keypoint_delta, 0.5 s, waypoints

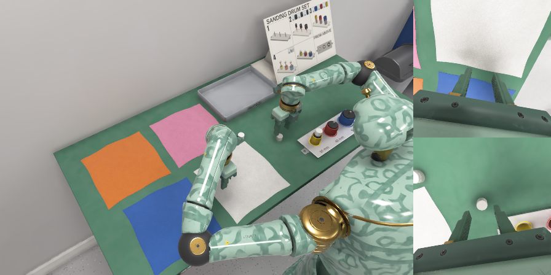R 294 897 808, 0 100 0, 82 0 58, 46. L 44 876 561, 1 100 0, 58 0 -82, 42. Base. Camera 958, 0 76 65, 100 0 0

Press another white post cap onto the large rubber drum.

R499507500499500500499500500 L500500500501501499500501499 B500500500
